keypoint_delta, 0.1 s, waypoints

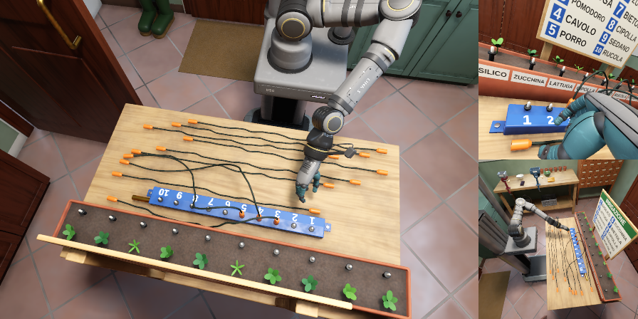R 162 819 261, 19 91 -38, -75 -12 -65, 22, tips 12 16 104, 13 63 105, 6 37 62. Base. Camera 892, -4 91 42, 100 4 0

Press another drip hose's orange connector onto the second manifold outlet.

R484538512531475474533485486t499501500i500501500m500500500 B500500500
